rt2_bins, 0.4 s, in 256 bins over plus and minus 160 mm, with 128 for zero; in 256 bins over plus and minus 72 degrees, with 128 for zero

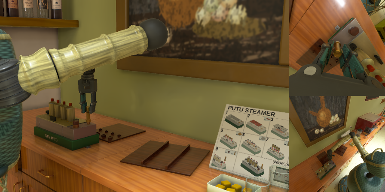R 589 79 179, -1 0 -100, -54 84 0, 29. Base. Camera -324 -1175 536, 71 68 -19, 69 -72 1

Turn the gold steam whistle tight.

0 127 128 128 128 128 186 228 128 128 128
